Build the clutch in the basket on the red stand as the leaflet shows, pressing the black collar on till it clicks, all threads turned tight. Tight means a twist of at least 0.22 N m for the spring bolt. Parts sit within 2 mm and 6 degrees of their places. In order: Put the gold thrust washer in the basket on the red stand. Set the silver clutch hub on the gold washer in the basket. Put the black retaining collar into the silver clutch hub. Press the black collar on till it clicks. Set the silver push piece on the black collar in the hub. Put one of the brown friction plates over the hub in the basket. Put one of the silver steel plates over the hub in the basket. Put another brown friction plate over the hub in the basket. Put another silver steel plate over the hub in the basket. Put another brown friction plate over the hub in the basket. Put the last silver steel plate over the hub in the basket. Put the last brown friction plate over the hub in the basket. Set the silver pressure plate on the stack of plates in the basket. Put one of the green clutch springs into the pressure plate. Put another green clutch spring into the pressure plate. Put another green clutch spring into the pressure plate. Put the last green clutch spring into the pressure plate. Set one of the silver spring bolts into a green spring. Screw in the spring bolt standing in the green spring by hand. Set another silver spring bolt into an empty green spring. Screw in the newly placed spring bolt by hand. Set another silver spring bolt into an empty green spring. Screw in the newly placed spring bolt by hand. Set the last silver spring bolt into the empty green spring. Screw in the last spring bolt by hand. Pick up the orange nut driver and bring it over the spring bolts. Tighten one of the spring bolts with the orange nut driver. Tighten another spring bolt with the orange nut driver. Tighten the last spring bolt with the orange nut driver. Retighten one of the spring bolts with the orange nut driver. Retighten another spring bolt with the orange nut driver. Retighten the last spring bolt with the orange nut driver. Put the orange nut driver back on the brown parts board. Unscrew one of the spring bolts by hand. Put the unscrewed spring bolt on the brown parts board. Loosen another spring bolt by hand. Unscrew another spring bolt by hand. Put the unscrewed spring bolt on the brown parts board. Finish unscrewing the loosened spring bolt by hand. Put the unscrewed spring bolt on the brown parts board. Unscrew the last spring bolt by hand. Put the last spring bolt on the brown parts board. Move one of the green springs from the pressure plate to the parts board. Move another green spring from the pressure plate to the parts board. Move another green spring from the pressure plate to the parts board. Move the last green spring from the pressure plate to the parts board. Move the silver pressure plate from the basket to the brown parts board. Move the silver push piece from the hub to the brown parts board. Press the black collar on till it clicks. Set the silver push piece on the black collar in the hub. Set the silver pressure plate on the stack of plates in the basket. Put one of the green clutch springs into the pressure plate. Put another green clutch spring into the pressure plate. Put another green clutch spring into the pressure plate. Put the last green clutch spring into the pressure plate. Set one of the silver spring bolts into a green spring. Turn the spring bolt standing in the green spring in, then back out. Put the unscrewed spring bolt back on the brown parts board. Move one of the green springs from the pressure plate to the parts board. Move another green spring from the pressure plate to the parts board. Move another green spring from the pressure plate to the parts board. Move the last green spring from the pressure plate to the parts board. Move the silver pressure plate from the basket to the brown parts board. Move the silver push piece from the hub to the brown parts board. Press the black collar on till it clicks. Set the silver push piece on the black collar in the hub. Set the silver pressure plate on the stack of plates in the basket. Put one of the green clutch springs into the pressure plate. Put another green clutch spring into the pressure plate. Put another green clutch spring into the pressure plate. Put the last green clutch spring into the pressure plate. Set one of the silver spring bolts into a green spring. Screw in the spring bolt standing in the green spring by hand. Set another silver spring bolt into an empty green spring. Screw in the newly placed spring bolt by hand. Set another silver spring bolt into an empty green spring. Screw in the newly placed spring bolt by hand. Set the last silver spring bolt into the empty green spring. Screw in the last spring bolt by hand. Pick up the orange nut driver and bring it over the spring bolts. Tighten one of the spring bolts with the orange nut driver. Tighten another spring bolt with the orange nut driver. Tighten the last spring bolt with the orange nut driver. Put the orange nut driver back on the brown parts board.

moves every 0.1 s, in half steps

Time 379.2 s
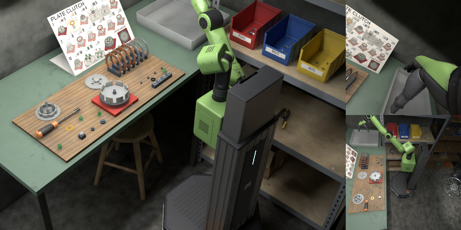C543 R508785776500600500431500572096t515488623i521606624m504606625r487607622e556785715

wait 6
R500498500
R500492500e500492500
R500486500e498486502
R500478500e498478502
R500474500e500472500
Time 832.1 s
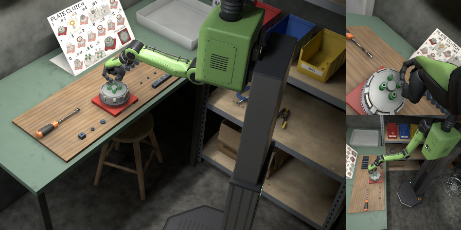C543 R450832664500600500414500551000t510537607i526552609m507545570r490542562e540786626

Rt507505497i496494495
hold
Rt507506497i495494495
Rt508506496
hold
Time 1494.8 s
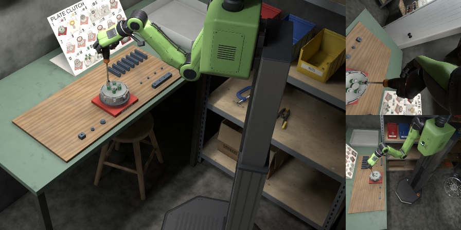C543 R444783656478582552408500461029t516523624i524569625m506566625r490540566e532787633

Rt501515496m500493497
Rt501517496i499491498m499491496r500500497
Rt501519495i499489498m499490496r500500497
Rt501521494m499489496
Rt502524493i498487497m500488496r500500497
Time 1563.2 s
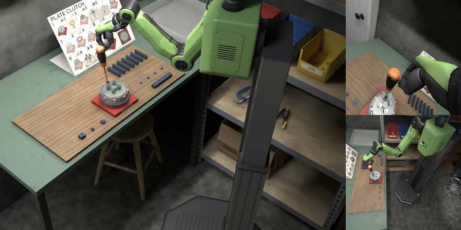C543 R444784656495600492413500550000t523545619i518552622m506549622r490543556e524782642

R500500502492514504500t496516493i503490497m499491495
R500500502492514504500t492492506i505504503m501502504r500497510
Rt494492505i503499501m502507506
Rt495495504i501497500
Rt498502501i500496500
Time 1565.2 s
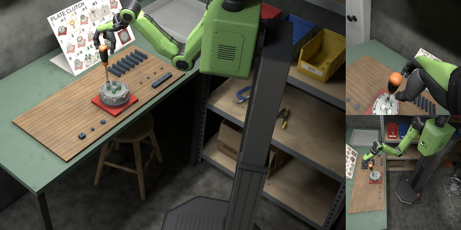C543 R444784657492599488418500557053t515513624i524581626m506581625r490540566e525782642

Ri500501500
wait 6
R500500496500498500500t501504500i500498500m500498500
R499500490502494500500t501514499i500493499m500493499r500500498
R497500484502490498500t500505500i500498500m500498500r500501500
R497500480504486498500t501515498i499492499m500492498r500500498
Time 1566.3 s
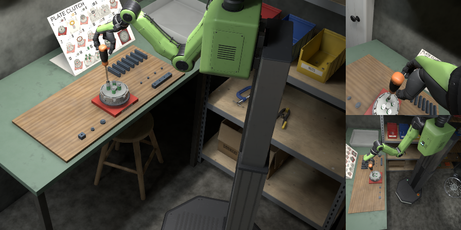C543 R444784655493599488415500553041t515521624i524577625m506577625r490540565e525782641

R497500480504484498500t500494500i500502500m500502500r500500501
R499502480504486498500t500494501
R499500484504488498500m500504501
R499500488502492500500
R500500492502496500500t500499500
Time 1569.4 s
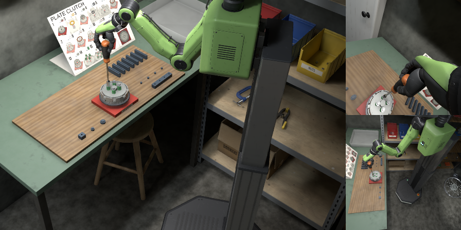C543 R444784657499600497410500543022t516528624i524565625m506566626r490541558e523782641

Rt501523492i498490497r500501498
hold
hold
Rr500502499
hold
R500500504
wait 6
R502500502498504502500
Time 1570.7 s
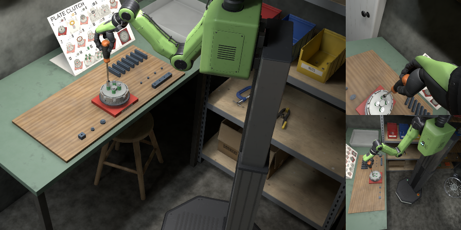C543 R444784657499600497410500543022t516528624i524565625m506566626r490543555e523781642

R502500504496508502500
R502500504494512504500
R500500504492514504500
R502500504490516505500
R502502504490516507500
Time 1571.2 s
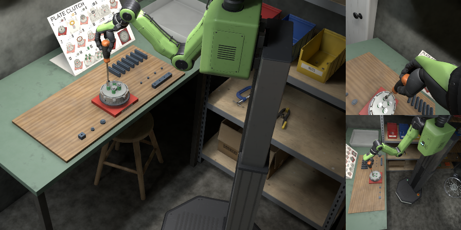C543 R444784657495599491415500552022t515528624i524565625m506566626r490543555e524782642

R502502504490516507500t501524492i498489497m500484493
R502502504490516507500t503528490i498487496m500483492
R502502504490516507500t504531488i498486496m499481491
R502502504490516507500t505532487i498486495m498480490
R502502504492516508500t506532487
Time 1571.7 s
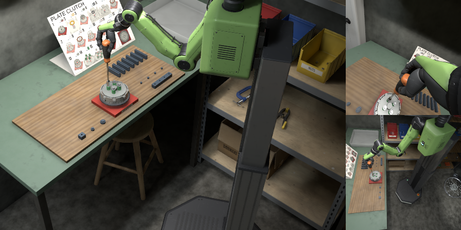C543 R445784657487598484423500564021t512529624i524564625m506567626r490543555e527783643

R502502504492516508500t508532487
R502502504492514506500
R502502504494512506500
hold
Rt512532488m500478490
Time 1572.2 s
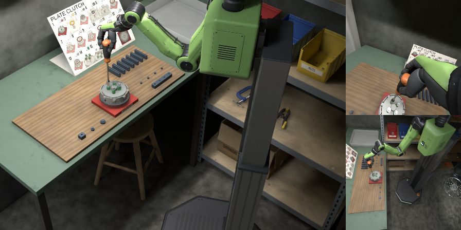C543 R445784657480596480429500571021t509529624i524563625m505568626r490543555e529784643

R500502504
hold
R500502504500502500500
Rt513532487
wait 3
Rt514532487i497486495
hold
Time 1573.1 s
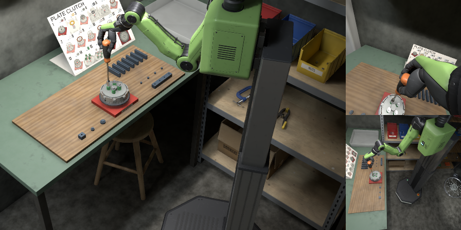C543 R445784657480596480429500571021t511529624i523564625m506567626r490543555e529784643

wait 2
Rt514526491i498489496m500482492
Rt514521493i499491497m500485493
Rt512518495i499493498m499486494
Rt510515496i499494498m498487495
Rt501512497i499498500m499490497
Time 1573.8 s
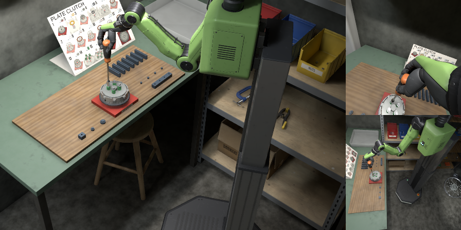C543 R445784657480596480429500571020t520529624i523562624m506566624r490543555e530784643

Rt500511497m500491497
Rt499510497i499499499m500492497
Ri500499499
Rt500509498
Rt500509498m500493498
R500500500t499508498i500500501
R496498498498500500500
R492496496498500502500
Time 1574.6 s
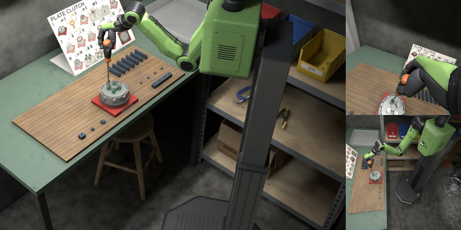C543 R444784657480596480430500571021t518528624i523563625m506566625r490543555e529784643

R492496496t499508498i500499499
Rt499505499i500500499m500495498
Rt500502500i500501500m500498500
Rt500499500m500501500
Rt500498500i500502501m500502500
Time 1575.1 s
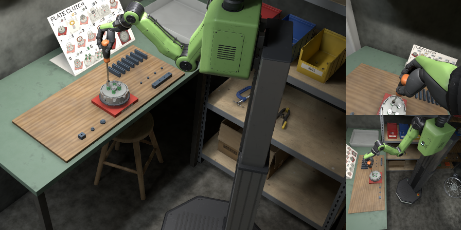C543 R443783657479596480430500571023t517527625i523564625m506567626r490543555e529784643

Rt500497499i500503500m500503499
Rt500496500i500505500m500504500
Rt499489500i500513500m500512500r500498504
Ri500513500m500510500r500497506
Rt498492500r500498507
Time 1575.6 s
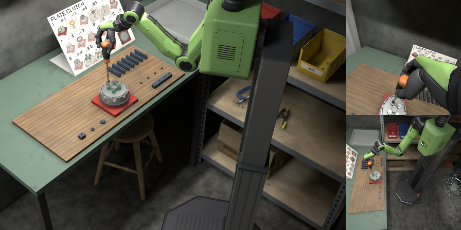C543 R443783657479596480430500571045t517517625i523576625m506578625r490541559e529783643

Rt499497500m500502500r500499506
Rt499499500r500500504
Ri501500500r500500503
hold
R500502500502498498500
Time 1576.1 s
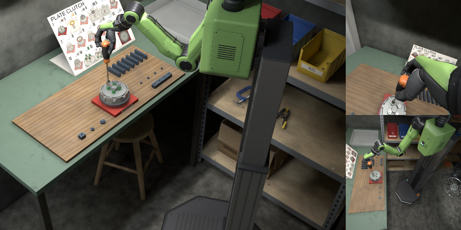C543 R443783657479596480430500571050t515514624i524579625m506580625r490541566e529783643

R500502500504494496500
R500500500510488491500
R502500502511482489500
R502500502513478487500
R502502500513480489500
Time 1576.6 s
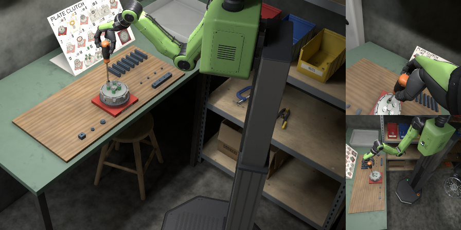C543 R444784658488598485422500562050t515514624i524579625m506580625r490541566e526782643

R502500500510484493500
R502500500508488496500
hold
hold
hold
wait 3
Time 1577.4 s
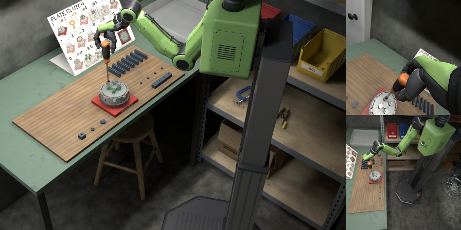C543 R445784658493599490416500555050t515514624i524579625m506580625r490541566e525782643

R500500498
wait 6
Rt500505500i500495500m500495500
hold
Rt500505500i500495500m500495500
Rt500504500i500495500m500495500
Rt500504500i500495500m500495500
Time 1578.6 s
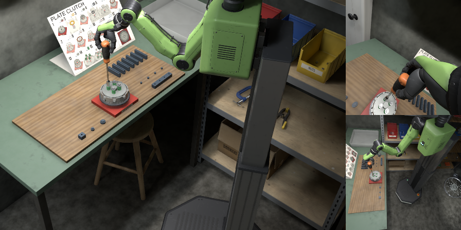C543 R445784658493599490416500555039t515520625i524573625m506573625r490541566e525782643

Rt500504500i500495500m500495500
Rt500504500i500495500m500495500
Rt499505500i500495500m500495500
Rt499505500i500495500m500495500
Rt499500500i499500500m500495500
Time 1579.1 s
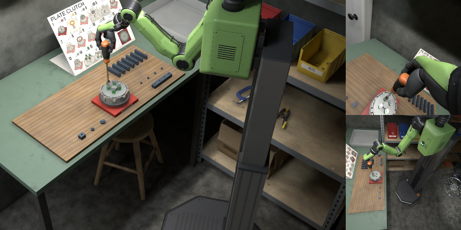C543 R445784658493599490416500555027t515524625i524567626m506565625r490541566e525782643

Rm500495500
Rt501499499m500498500
Rt502521495i499490498m500494497r500500499
Rt504537486i498482494m499487493r500500497
Rt505541483i498480493m499484492
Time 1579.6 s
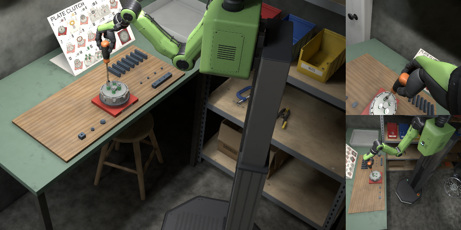C543 R445784658493599490416500555023t515527624i523566625m506563625r490541565e525782643

Ri497479492m499482491r500500497
R500498500t505539482r500500497
Rt505540482i497478492
Rt506540481m500481490r500500497
Rt506541480i498477491
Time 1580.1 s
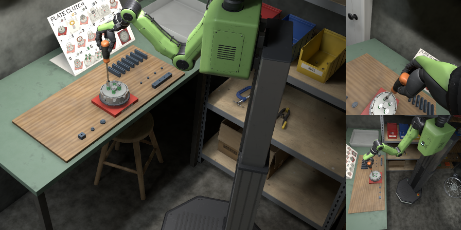C543 R445784658493599490417500555022t514528624i523566625m505563625r490541560e525782643

Rm500480490r500501497
Rt507542479i497476491m499480489
Rm499479489r500501498
R500500500498502500500
R500500500496506502500i497475490r500501499
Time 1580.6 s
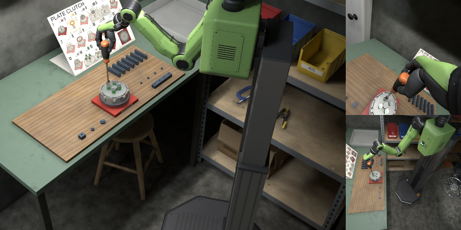C543 R445784658493599490417500556021t515528624i524566625m506562625r490542557e525782643

R500500500494510504500
R502500500492512506500
R502500498490514507500
R502500498490516509500
R500500498490516509500
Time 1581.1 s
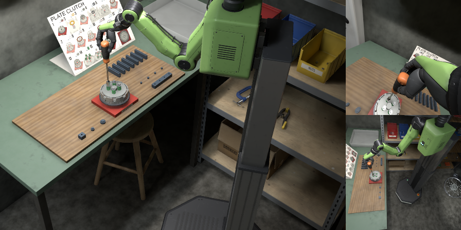C543 R445784658487598484424500565021t514528624i528564625m507563625r490543556e527783643

R502500498490516509500
R502500498491514511500
R500500498491514511500
R500500498491514511500t509543478
R500500498491514511500
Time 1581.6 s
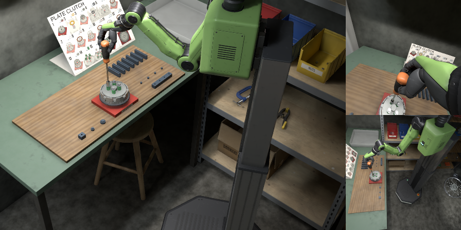C543 R445784658477595479433500574020t513528624i528564625m507563625r490543556e531784644

R502500496491514513500
R500500496493512510500t510543479i493476490
R500500496494508508500
hold
Rt511543478i491476489
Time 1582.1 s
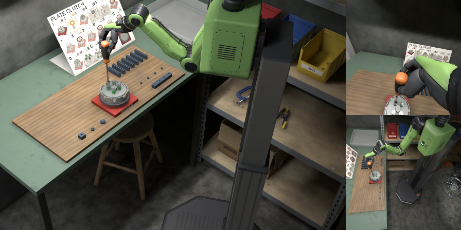C543 R445784658469592476439500579020t513528624i529564625m508563625r490543556e534785644

hold
hold
Rt512543478i500477490
hold
R500502496
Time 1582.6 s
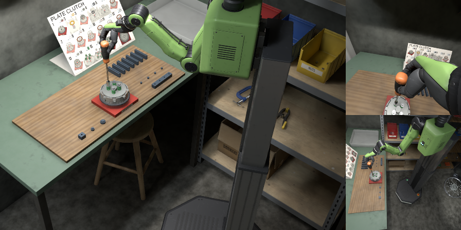C543 R445784658469592476439500579021t514528624i524564625m508563625r490543556e534785644

hold
Ri495476490
hold
hold
hold
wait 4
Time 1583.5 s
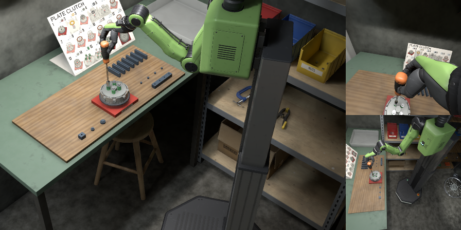C543 R445784658469592476439500579021t514528624i522565625m508563625r490543556e534785644

R500502496496504502500
R500502496494506506500
R502502498492508508500
R502502498492510508500
R500502498493510510500
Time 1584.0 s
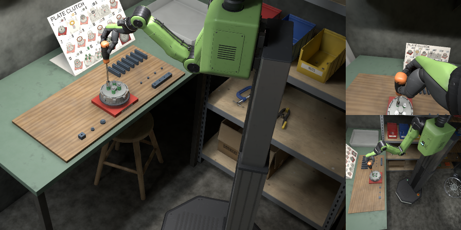C543 R445784657463589474443500582021t513528624i522565625m507563625r490543556e536786644

R500502498493510512500
R500502500491510513500
R502502500491510513500
R500502500493508510500
R500502500494508508500
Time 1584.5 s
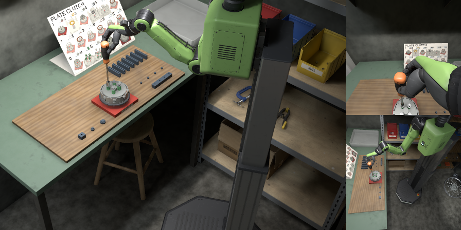C543 R445784657453584472449500586021t512528624i522565625m508564625r490543556e541787643

Rt514543478i498476490
hold
R498502502498502502500
hold
hold
Rt515543478m497478489
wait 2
R500500500
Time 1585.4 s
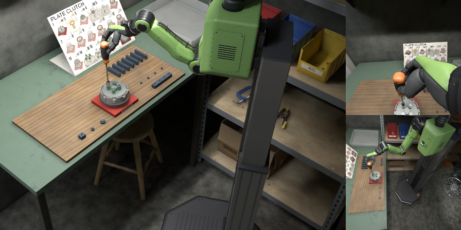C543 R445784657452583472450500586021t514528624i524564625m510564625r490543556e542787643

Rt515543478i496476489m495477488
hold
hold
R498500502502500498500t515537483i494479491m496481491r500501499
R498498502504498496500t514531487i494482493m496484493
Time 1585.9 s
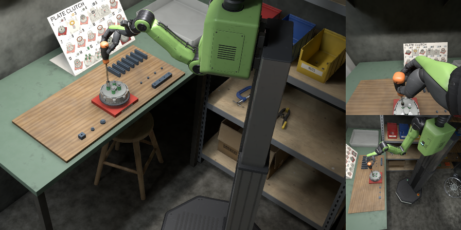C543 R445784657453584472449500586021t515528624i525565625m508563624r490543556e542787643

R496498500506494492500t514527490i495484494m496486495
R496498500507492488500t512524492i497486495m498489496
R496498500509490485500t511521493i497486495m500490496
R498498500509488485500t509520494i498487496m500492497
R498498500509488487500t508519495
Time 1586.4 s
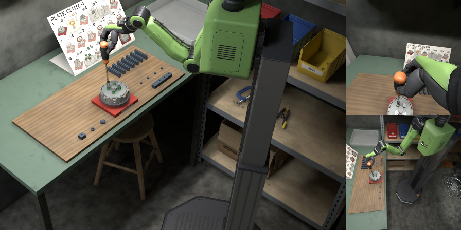C543 R445784657466590475441500580022t517527624i524565626m505562624r490544555e536786643

R498498498509488487500t507518495i498488496m500493498
R496498498509486487500m500495498
R496498498509486487500t506518495
R498498498507488490500t505517495i498489496
R500500498506492494500t504517495
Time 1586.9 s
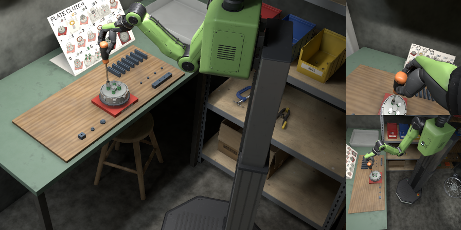C543 R445784657477595479432500573022t518526625i524565625m505561624r490544555e531784643

R500500498502496496500i498489497m501497499
Rt503517495
hold
R500500500500500500500t502516496
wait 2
Rt501516496
hold
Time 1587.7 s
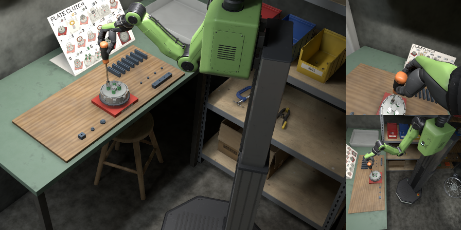C543 R445784657478595480431500572022t518526625i523566625m506561625r490544555e530784643

hold
Rt500516496
hold
hold
hold
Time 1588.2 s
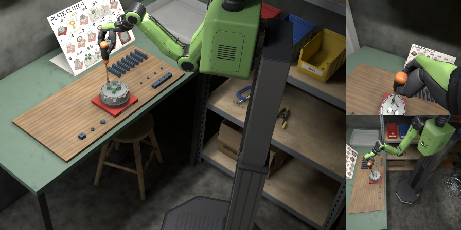C543 R445784657478595479431500572022t517526625i523565625m506561625r490544555e530784643

hold
Rt500516496i499490497
R500500500
hold
hold
R500492500
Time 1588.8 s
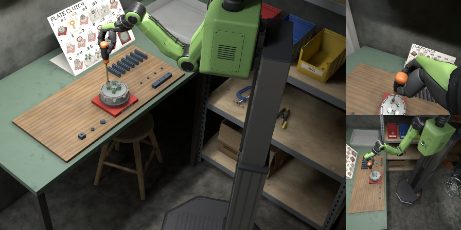C543 R445784657478595479431500572022t515527625i524565625m506562625r490544555e530784643

R500482502500502500500
R502482504498506502500
R508488506494510504500
R520492495
R529496482496502502500
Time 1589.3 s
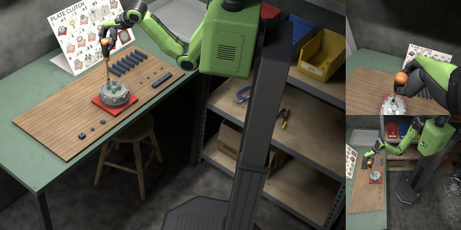C543 R447781658476595478435501576022t515527625i524565625m506562625r490544555e530784644

R531498474498498502500
R527500474498496500500
R517500481500496500500
hold
hold
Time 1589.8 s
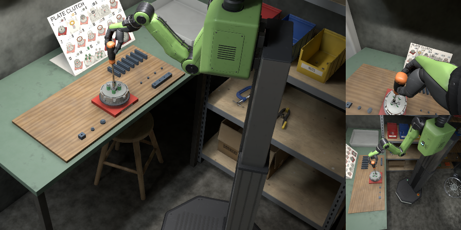C543 R452781653475594477433501574022t515527625i524565625m506562625r490544555e535786641

hold
hold
hold
R496500496502496498500
R492500494502494496500
R490500493502492496500
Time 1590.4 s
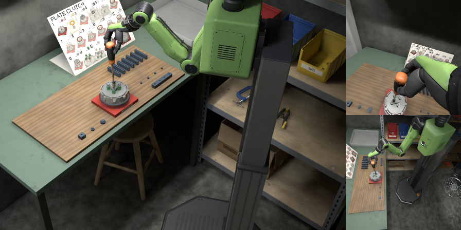C543 R451781652477595477431501573022t515527625i524565625m506562625r490544555e533786641

R488500493504490496500
R489500491504490496500
R492500492502492496500
hold
hold
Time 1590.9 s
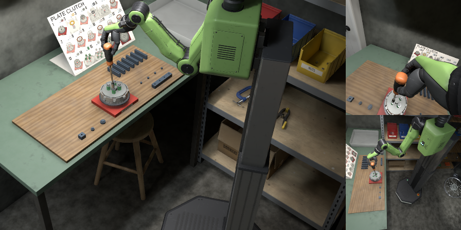C543 R449781651482596477426502568022t515527625i524565625m506562625r490544555e530785639

hold
hold
R500498498
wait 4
R502500500
hold
hold
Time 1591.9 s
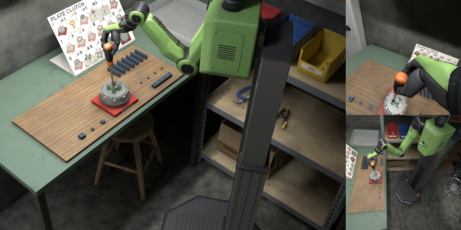C543 R449781651482596477426502568022t515527625i524565625m506562625r490544555e530785639

R500502500
R500506500
R500508500t501516496i498489497
R500506500
hold
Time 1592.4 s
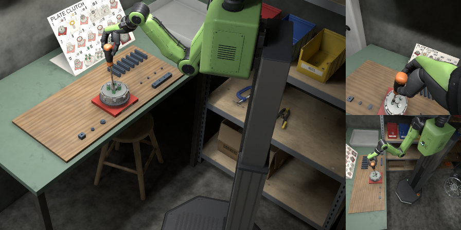C543 R449782651482596477426502568022t515527625i524565625m506562625r490544555e531785639

hold
hold
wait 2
R500504498502496498500
R496504496502494498500
R492504492504488496500
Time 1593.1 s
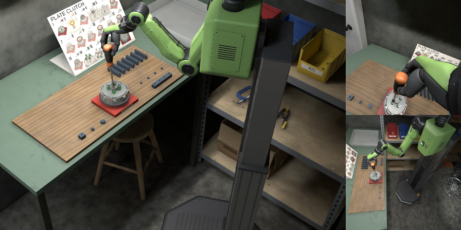C543 R449782650483596478425502566022t514527625i524565625m506562625r490544555e530785639

R489506489506484494500
R487506487506482492500
R487506487506482492500
R489500489504486496500
R496498492502492498500
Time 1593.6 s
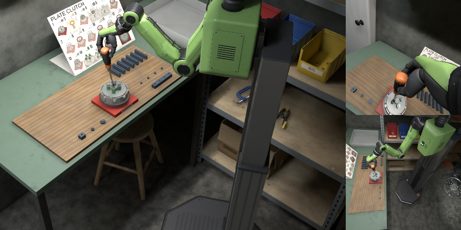C543 R446783647492598481416504555022t514527625i524565625m506562625r490544555e526784636

R502498498500500500500
R506498506498506502500
R511500511496514506500
R515500513492520508500
R519500515492522508500
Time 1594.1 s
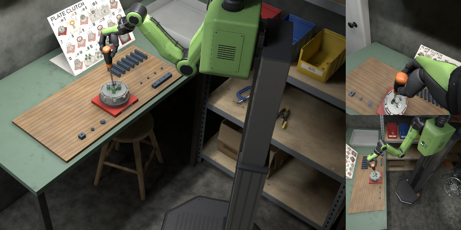C543 R449783649486597479422503563022t513527624i524565625m506562625r490544555e529785637

R519500515492522508500
R517500515493522510500
R517500515493520510500t505515496i498490497m500495498
R515498513494516508500
R510498507496512506500
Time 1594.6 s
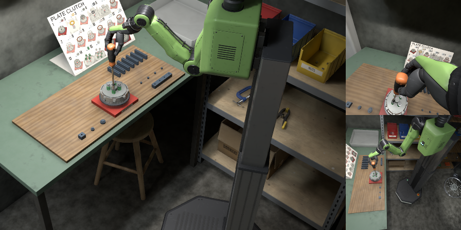C543 R452783653474594476434501575021t512527624i524565625m506563625r490544555e536787641

R504498504498506502500
R500498500500500500500
R498498498502496498500t507515496m500494498
R498496498
hold
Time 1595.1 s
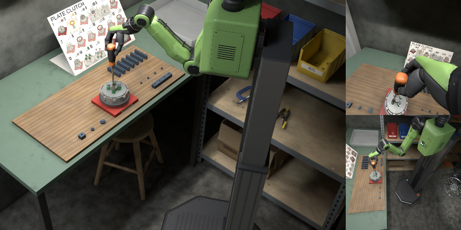C543 R452783653475594476433501575022t513527624i524565625m506563625r490544555e537787641

R500498500
hold
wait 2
R500502498500500502500t508515496
R498506498
R498506498500500502500
